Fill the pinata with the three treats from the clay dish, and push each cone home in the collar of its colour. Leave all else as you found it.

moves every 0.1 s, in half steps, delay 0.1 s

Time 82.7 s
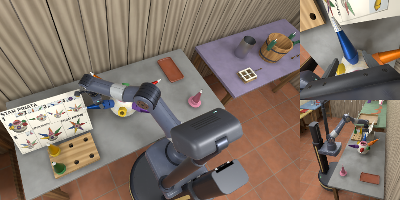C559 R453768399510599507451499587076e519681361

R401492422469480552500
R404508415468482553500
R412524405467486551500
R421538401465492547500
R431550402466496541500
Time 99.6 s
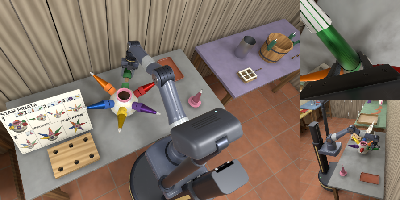C559 R493782461486596475599516504054e539700404

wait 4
R501502498
hold
R499500497
hold
hold
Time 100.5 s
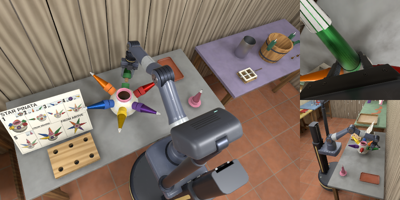C559 R493782461486596475599516504054e539700404

R499500497
R496500494
R496500491
R496502491
R497506487
R501510480
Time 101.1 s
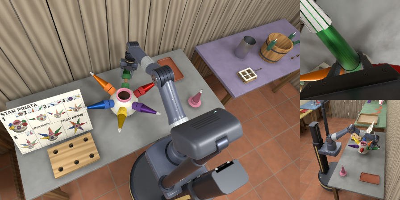C559 R492782459486596475599515504054e539699403

R501512476
R501512476
R498512477
R500508482
R500506487
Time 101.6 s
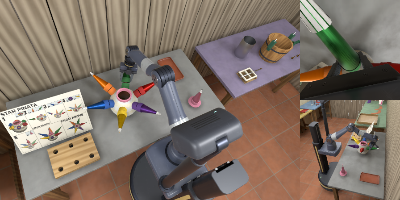C559 R492786453486596475599515504054e539695400

R500504491500500500500
hold
hold
hold
R501504494498500499518
hold
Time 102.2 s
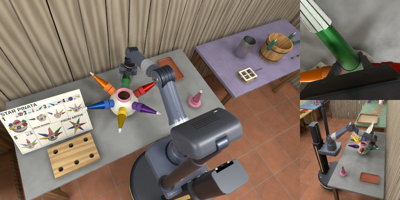C559 R492786452486596476599515504055e539694400

hold
hold
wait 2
R500500500
R500496500500500500504
R504478505
